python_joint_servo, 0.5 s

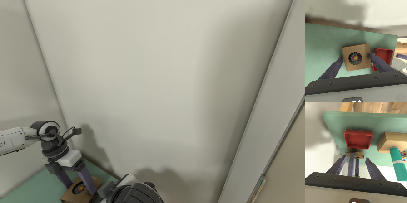R joints 20 -1 -48 116 8 -84 11, 439 110 102, 52 49 -70, -68 73 0, 77. L joints 88 35 -107 72 -72 70 5, 529 194 37, -10 -21 -97, -44 -87 23, 107. Torso joints 373. Base. Camera 160 -15 570, 87 -15 -46, -16 -99 0
right.servo_j([0.346, -0.016, -0.836, 2.022, 0.133, -1.466, 0.200])
right.gripper.move(0.077)
left.servo_j([1.529, 0.608, -1.868, 1.253, -1.255, 1.224, 0.093])
left.gripper.move(0.107)
torso.move(0.373)
base.move(0.000, 0.000, 0.000)

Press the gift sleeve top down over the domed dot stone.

left.servo_j([1.522, 0.608, -1.867, 1.241, -1.254, 1.224, 0.081])
left.gripper.move(0.103)
